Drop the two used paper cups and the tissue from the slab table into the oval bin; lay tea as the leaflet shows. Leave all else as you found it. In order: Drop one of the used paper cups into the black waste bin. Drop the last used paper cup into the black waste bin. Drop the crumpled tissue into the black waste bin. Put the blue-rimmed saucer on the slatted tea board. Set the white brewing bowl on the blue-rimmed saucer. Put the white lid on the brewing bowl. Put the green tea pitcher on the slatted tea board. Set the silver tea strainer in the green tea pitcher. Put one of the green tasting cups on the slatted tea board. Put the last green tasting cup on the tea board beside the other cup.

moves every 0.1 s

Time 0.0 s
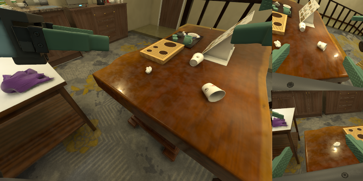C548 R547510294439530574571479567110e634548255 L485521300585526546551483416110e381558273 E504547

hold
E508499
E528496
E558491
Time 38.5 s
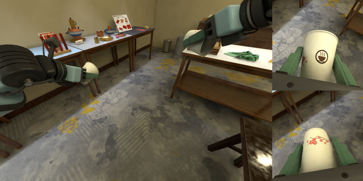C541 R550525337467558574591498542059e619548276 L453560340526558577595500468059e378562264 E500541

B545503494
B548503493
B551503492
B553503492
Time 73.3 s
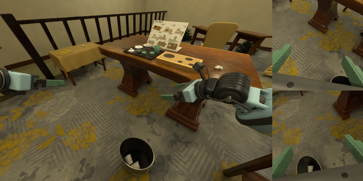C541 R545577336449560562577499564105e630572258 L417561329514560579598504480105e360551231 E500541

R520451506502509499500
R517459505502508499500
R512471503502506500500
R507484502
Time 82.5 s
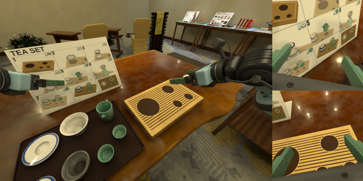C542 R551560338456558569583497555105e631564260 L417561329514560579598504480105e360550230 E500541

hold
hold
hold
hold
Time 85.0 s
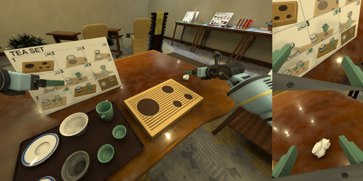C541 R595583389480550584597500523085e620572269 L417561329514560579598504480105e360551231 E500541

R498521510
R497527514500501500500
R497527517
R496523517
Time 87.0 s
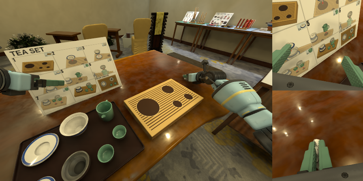C541 R593599399481550585598500522007e609576276 L417561329514560579598504480105e360551231 E500541

hold
hold
R500488500
R501475498500500500497
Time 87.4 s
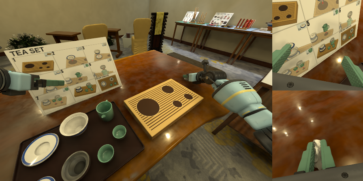C541 R593597398481550585598500522014e610575276 L417561329514560579598504480105e360551231 E500541

R506467488499498498500
R512468475498495496500
R517477463497493494500
R519489454496491492500
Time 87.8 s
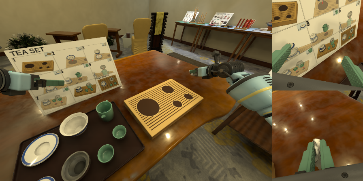C541 R598584388479553582596495528012e620571269 L417561329514560579598504480105e360551231 E500541

R519495450496490492500
R519498449496491493500
R518500448496491493500
R518501447496491493500
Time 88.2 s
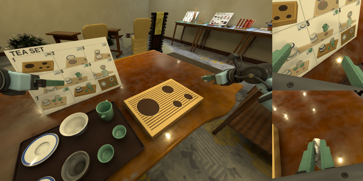C541 R606582366475560576590486541012e636567252 L417561329514560579598504480105e360550231 E500541

R519502447497492494500
R519503448497493495500
R519504448496493496500
R519505448496493496500
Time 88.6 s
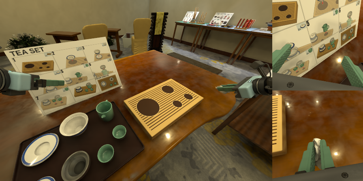C541 R614583343473566570584480551012e647557231 L417561329514560579598504480105e360551231 E500541

R519506447495494496500
R518509447493494495500
R518514448491493495500e501460462
R517519449490492495500e497465470
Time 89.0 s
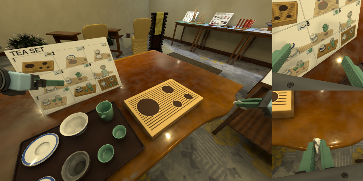C541 R622587320472575561577479561012e650538212 L417561329514560579598504480105e360551231 E500541

R516523450489492495500e496473474
R515527450487491495500e495478481
R514527452487491496500e495483486
R513531452487491496500e496488488
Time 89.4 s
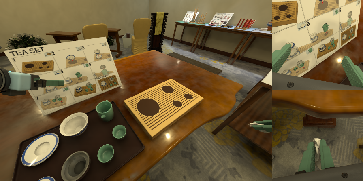C541 R628598299471586542566486573012e648527202 L417560329514560579598504480105e360550231 E500541

R512531454488490496500e497492491
R512533454488490497500e498494494
R511535456488491498500e499497497
R511535456489491498500
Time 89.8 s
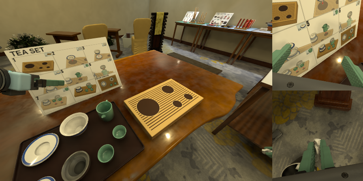C541 R634613279471593522555497584012e647525199 L417561329514560579598504480105e360551231 E500541

R510536457490490497500
R510536458490490497500
R509536459490491498500
R510536459491491498500
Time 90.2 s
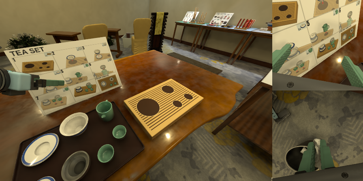C541 R638629260472596504542509590012e647525200 L417560329514560579598504480105e360551231 E500541

R510536460492491499500
R509537459492491499500
R509537460492491499500
R508537460493491499500
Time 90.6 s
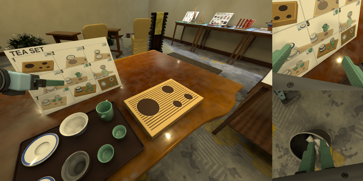C541 R642645242474596488529519594012e648530204 L417560329514560579598504480105e360550231 E500541

R508537461494491500500
R508538461494492500500
R508538462494492500500
R508538462495492500500
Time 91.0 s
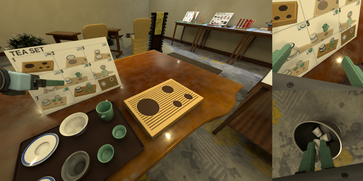C541 R646662225476594476517528594012e650540209 L417560329514560579598504480105e360550231 E500541

R508538463496492499500
R508537463497493499500
R508537462497492499500
R508535462497492498500
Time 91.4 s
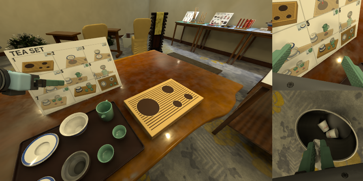C541 R649679208480593468506533594012e650553212 L417560329514560579598504480105e360550231 E500541

R507529468497493498500
R506520476498495499500
R503510487499497499500
hold
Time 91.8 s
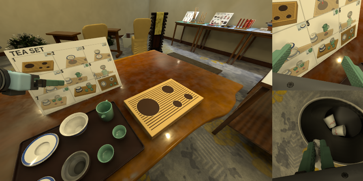C541 R652689197484592464499536593012e648562213 L417560329514560579598504480105e360551231 E500541

hold
hold
hold
R500500500500500500540
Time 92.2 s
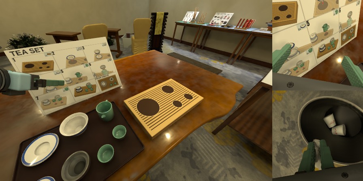C541 R652689197485592464499536593012e648562213 L417560329514560579598504480105e360551231 E500541

R500500500500500500540
R500500500500500500540
R500500500500500500540
R500500500500500500527
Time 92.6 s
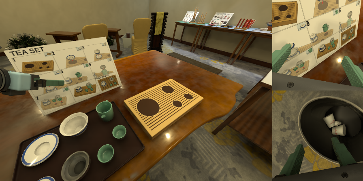C541 R652689197485592464499536593065e648562213 L417560329514560579598504480105e360551231 E500541

hold
hold
hold
hold
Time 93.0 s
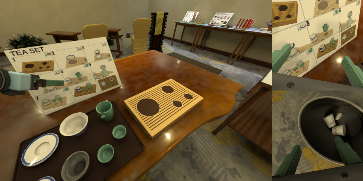C541 R652689197485592464499536593070e648562213 L417560329514560579598504480105e360551231 E500541

hold
hold
hold
R492493508501501502500
R483486516501503504500
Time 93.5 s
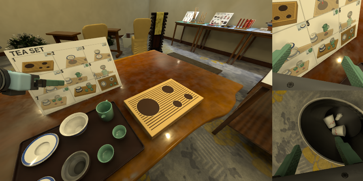C541 R650687198483592465499536593070e648561213 L417560329514560579598504480105e360551231 E500541

R476478524501504506500
R470472529501504507500
R468469531502504507500
R467467530502504507500
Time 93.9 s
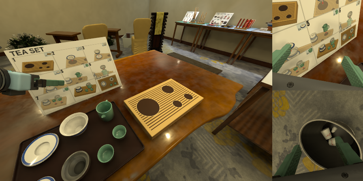C541 R638676210473591468501534594070e650551212 L417560329514560579598504480105e360551231 E500541

R468467530502503507500
R468467530502503507500
R469467531503504507500e500482490
R469467531503505507500 Le500500500
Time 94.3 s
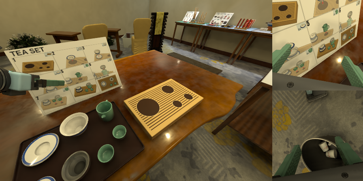C542 R624662224463589473503530595070e650542209 L417561329514560579598504480105e360551231 E500541

R469467531503505506500
R468467530503504506500
R470466532504504506500
R470467531504505506500
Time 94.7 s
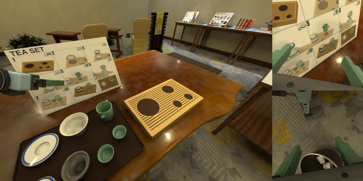C541 R610646237453586480507526596070e649536206 L417560329514560579598504480105e360551231 E500541

R470466531504505505500
R470466532504505505500
R472465532504505505500
R472465531504506505500
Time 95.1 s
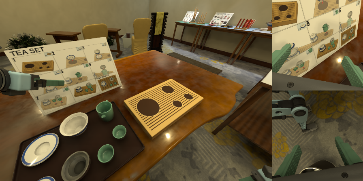C541 R597631251446584489513521597070e649534204 L417561329514560579598504480105e360551231 E500541

R472465532505506504500
R473465532505505504500
R474464533506505505500
R475464534506506505500
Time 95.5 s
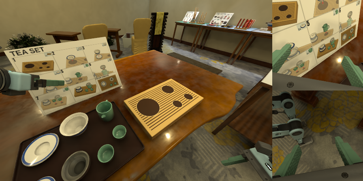C541 R585615265441580500520514597070e649534205 L417561329514560579598504480105e360551231 E500541

R475464534506507504500
R476464534506507504500
R477464536506508504500
R478465537506508504500
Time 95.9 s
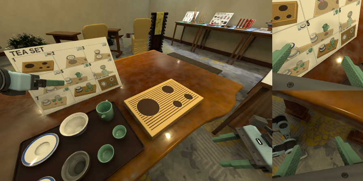C541 R575599281437576514530507595070e650539210 L417561329514560579598504480105e360551231 E500541

R479465538506509504500
R481466540505510504500
R482467542505511505500
R484468543506512504500
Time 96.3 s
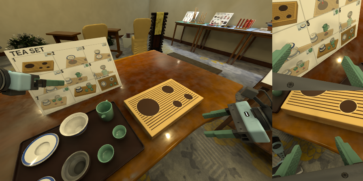C541 R566584298435570529543502590070e649548222 L417561329514560579598504480105e360551231 E500541

R485467543506512504500
R485468544506512504500e489514538
R486468544506513503500
R486469542506513502500
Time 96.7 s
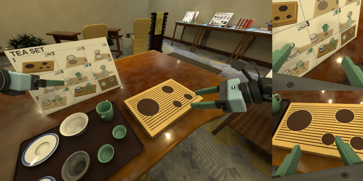C541 R559569318439564547559497581070e644556239 L417561329514560579598504480105e360551231 E500541

R489474534505511502500
R492481524504508501500
R496489513
R498497504501501500500
